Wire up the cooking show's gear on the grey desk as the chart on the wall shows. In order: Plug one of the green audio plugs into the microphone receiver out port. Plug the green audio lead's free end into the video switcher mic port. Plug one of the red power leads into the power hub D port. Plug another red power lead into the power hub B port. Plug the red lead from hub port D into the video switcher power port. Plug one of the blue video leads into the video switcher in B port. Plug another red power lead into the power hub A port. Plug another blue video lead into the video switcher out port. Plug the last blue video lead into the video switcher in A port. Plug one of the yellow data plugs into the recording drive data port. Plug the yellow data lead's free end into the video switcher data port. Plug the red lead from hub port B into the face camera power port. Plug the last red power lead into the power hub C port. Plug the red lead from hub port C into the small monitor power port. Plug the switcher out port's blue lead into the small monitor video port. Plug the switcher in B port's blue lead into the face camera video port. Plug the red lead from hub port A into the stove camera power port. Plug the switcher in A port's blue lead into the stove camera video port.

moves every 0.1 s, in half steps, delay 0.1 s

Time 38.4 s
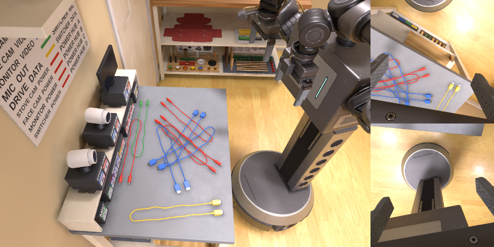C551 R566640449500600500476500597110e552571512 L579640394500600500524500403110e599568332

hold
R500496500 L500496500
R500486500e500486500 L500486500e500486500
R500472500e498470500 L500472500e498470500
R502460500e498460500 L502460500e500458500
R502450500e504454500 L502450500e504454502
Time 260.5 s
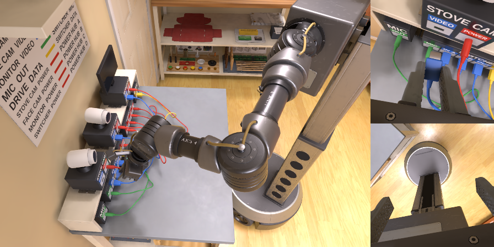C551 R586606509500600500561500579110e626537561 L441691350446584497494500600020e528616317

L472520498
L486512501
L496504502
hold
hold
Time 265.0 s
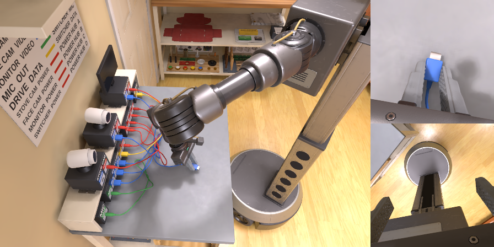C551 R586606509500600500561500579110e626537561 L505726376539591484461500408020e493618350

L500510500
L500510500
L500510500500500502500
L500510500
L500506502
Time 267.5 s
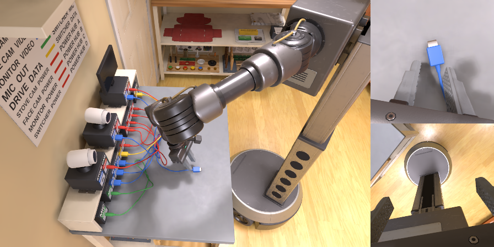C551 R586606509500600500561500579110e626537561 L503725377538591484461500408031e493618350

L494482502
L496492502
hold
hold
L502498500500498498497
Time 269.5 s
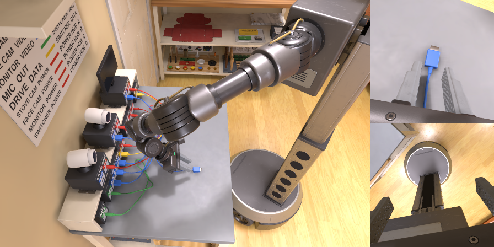C551 R586606509500600500561500579110e626537561 L501722375566575503504500400028e491622354

L522524500
L518520501500502502500
L514516501
L512512501
L508508501
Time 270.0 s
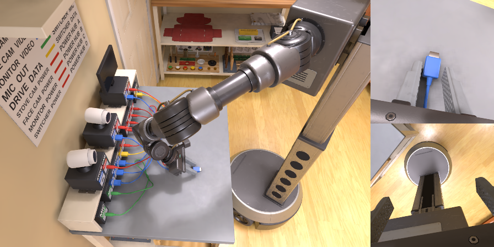C551 R586606509500600500561500579110e626537561 L506728375566576501503500400028e492625354

L506506500
L504504500
L502502500
hold
L500500500500500500472
hold
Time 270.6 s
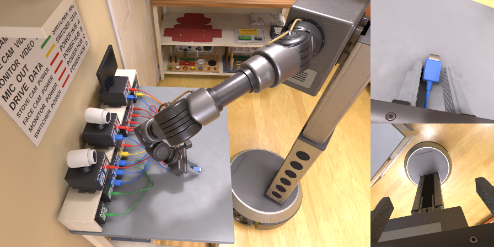C551 R586606509500600500561500579110e626537561 L507730375565576502503500400028e492626354

hold
hold
hold
hold
L496482500e498484498
L492462499500504500500
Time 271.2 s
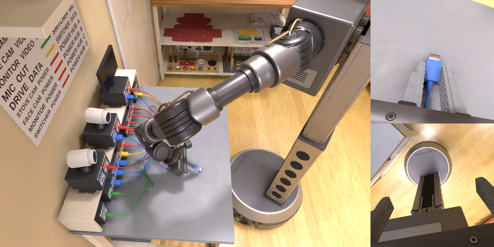C551 R586606509500600500561500579110e626537561 L507729375566576502502500400020e492626354

L482452495500520504500
L471450494501536510500
L461448493501550514500
L457452491503558514500
L455456491505562514500
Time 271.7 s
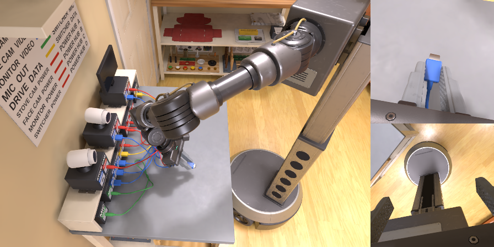C551 R586606509500600500561500579110e626536561 L500716373557581485473500404020e491617353

L453460489505564514500e493466511
L455464487507564512500e489464511
L455466487509566509500e496466502
L457470489509564507500e502470498
L457472487507564508500e504470494
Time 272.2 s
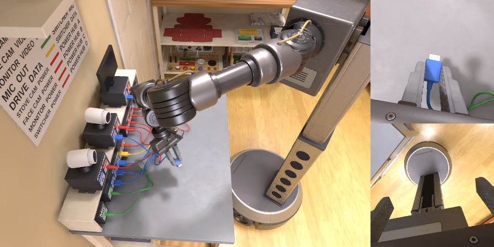C551 R586606509500600500561500579110e626537561 L487706370531588464423501436020e490609355

L457472487506564506500e507472487
L457474487506566504500e509474487
L457476487504566502500
L457476485502566500500
L457478483498566500500e516490475
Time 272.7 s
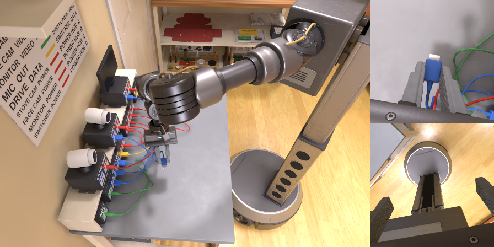C551 R586606509500600500561500579110e626537561 L475699366503591459400500493020e492602351

L455478485496566502500e518492473
L455480483496566502500e525500464
L455482483494566502500e531514456
L454482481492566505500e536528449
L454484479490564507500e550534438
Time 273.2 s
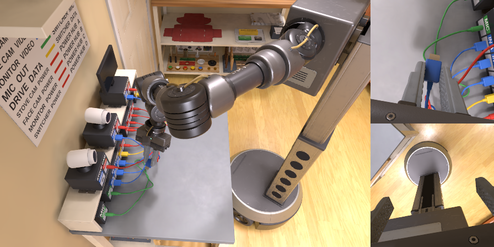C551 R586606509500600500561500579110e626537561 L463693362476589462415500553020e498602342

L452486478491564511500e563542433
L452488476491566513500e575542428
L450490476493564515500e589540425
L448494472493564517500e599538428
L445500468495562518500e596524439
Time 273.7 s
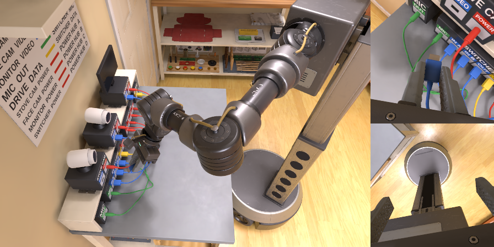C551 R586606509500600500561500579110e626536561 L451691357452584475455500589020e515612325

L443506468499560518500
L446512470499554518500
L452520478501542516500
L463522487501524510500
L472518496500510506500
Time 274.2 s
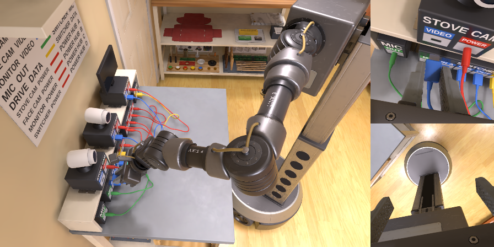C551 R587606509500600500561500579110e626537561 L436694348433575503505500600020e531616315

L484510501
hold
hold
hold
L494500500500500502500
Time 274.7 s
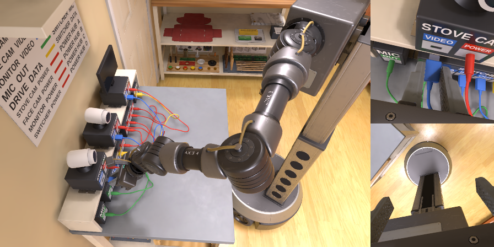C551 R586606509500600500561500579110e626537561 L433696348432573505507500600020e529615316

L486500501500502504500
L484500501
L486498501e484488507
L486498501
L484500501
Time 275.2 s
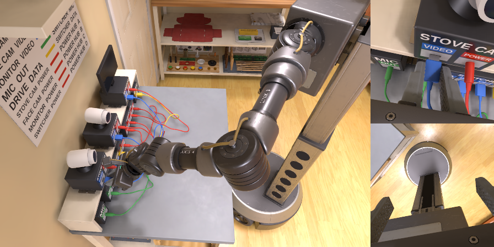C551 R586606509500600500561500579110e626537561 L430696348431572506508500600020e527614318

L480500501
L474500502e479490512
L470500502
L468500500
L472500500
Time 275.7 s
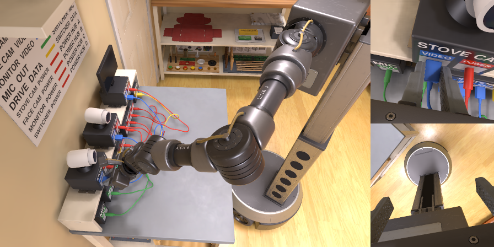C551 R587606509499600500561500579110e626536561 L428696348432573506509500600020e523612320

L474500500
L484500501
L494500500
L500500500
L502500500
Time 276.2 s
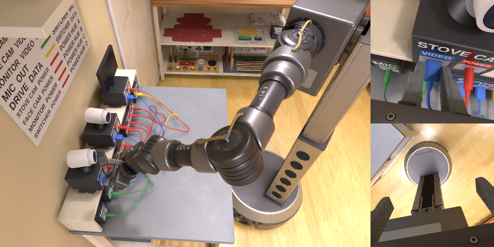C551 R586606509500600500561500579110e626537561 L428696348432573506508500600020e523612320

hold
hold
hold
L500500502500500500510
L502500502500500500509
hold
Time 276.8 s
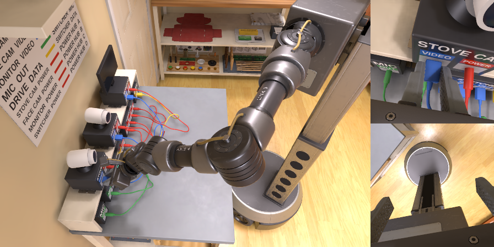C551 R586606509500600500561500579110e626537561 L428696348431572505508500600020e524612319

hold
L502496498
L512486497
L528472498500500500521
L546452499
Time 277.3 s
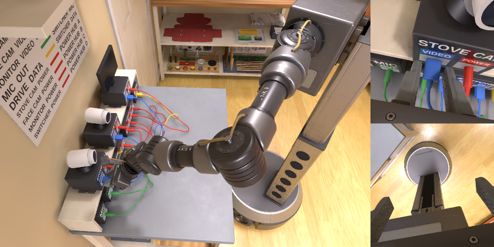C551 R586606509500600500561500579110e626537561 L429695348431572505508500600029e525612318

L562434495
L574422494
L580418494e588494465
L578430494e582496472
L566450495e565498483
